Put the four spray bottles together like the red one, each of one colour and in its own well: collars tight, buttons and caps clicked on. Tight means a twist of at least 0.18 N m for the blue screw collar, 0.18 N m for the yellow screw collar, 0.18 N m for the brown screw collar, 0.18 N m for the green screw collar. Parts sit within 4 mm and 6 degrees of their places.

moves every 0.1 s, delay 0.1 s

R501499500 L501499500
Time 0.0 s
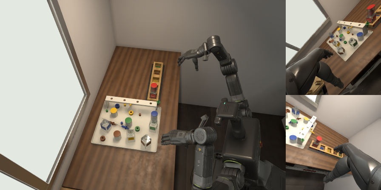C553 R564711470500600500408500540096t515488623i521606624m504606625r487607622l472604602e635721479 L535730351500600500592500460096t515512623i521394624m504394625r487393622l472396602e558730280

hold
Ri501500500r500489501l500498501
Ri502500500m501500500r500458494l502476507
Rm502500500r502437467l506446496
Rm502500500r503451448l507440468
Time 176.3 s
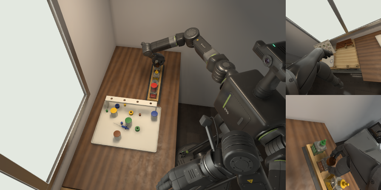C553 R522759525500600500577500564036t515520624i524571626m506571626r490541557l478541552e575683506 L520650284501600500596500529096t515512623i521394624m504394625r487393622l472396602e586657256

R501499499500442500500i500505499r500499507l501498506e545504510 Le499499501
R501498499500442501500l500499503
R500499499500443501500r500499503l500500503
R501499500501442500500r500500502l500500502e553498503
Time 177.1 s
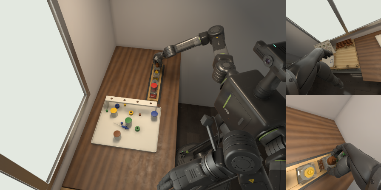C553 R522759525501600500431500572041t515518624i524575625m506575625r490540566l479539559e611680509 L521650285500600500596500529096t515512623i521394624m504394625r487393622l472396602e586657256

R500499500499463501500t500505500i500496500m500496500e508484498
R499498500500470501500t500504500i500496500m500496500
R499497501500483501500t500504500i500496500m500495500
Rt500504500i500496500m500495500
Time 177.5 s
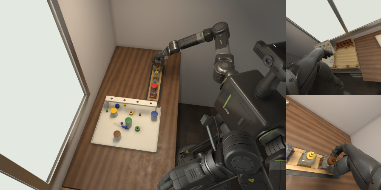C553 R522759525500600500407500537030t515524624i524569625m506569625r490540566l479539559e613674508 L520650285500600500596500529096t515512623i521394624m504394625r487393622l472396602e586657256

R499499499500499500500t500504500i500496500m500495500
Rt500499500i500496500m499500500
Rt500503499i499499500m500499499
Rt501510498i499498499m500496498r500500498l500500499
Rt501513497i499497499m500495498r500500497l500500497
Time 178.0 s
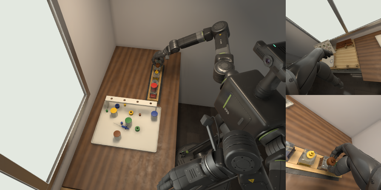C553 R522759525500600500407500537027t515525624i524567626m506567625r490540566l479539559e613673508 L521650285500600500596500529096t515512623i521394624m504394625r487393622l472396602e586657256

Ri499495499r500500497l501500497
Rt501510498m500494499r500500497
Rr500500497l501501498
R501499499500511500500m500494498r500500497l500500498e505512500
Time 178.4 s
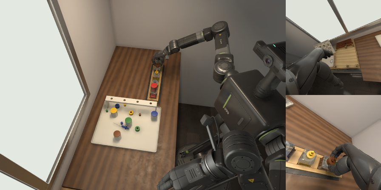C553 R522759525500600500407500537025t515527624i523567625m506566625r490540562l479539556e613674508 L520650285500600500596500529096t515512623i521394624m504394625r487393622l472396602e586657256

R501500499500526500500
R500499499500537500500t501511498r500500497l500500498
R499499499500542500500t501513497i500494498m500494498l500501498e487518503
R499499499500545500500t502514496i499493498m500493497r500501498l500501498
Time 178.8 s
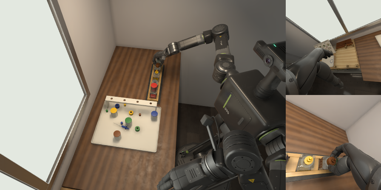C553 R522759526500600500427500569025t515527624i523567625m506566625r491540559l479539553e612681509 L521650285500600500596500529096t515512623i521394624m504394625r487393622l472396602e587656256

R499499499500545500500t502515496i499493498m500492497
R499500499501545499500t501508498i499496499m500496499
R500500498500545499500t500501500i500499500m500499500r500499501l500500501e459505501
R500499498500538499500t500499500i500501500m500501500
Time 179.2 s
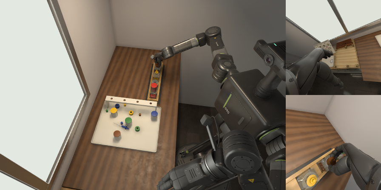C553 R521759526499600500483500599025t514527624i524567625m506566625r491541558l479540552e598684510 L520650285500600500596500529096t515512623i521394624m504394625r487393622l472396602e587656256

R501499498500522499500t501499500i500502500m500502500
R500499499500497499500t501498500i500502500m500502500
R501499499500469499500t501497500i500503500m500502500
R501499499500450500500t500493500i500508500m500507500r500500502l500500502e544498499
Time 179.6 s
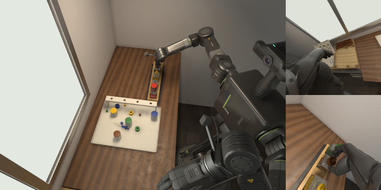C553 R521760525500600500500500600030t514524624i524569625m507569626r491540559l478540553e598684510 L520650285501600500596500529096t515512623i521394624m504394625r487393622l472396602e586657256

R502498499500442500500t500493500i500507500m500507500l500499504
R501498499500445500500t501506500i500495500m500494500r499501507l500499506
R501499499500452501500t501507500i500495500m500494500e526489496
R500499499500458501500i500495500m500494500
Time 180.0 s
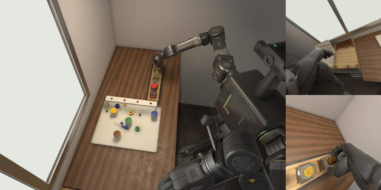C553 R522760525501600500430501571033t515523624i524571626m507570626r490540564l478539558e613680508 L521649285500600500596500529096t515512623i521394624m504394625r487393622l472396602e586657256

R499498499500467501500t500505500i500495500m500494500r500500501
R499497500500482501500
R499498499500494501500t500501499i499499499m500498499
Rt500508498i499497499m500497498r500500499l501500499
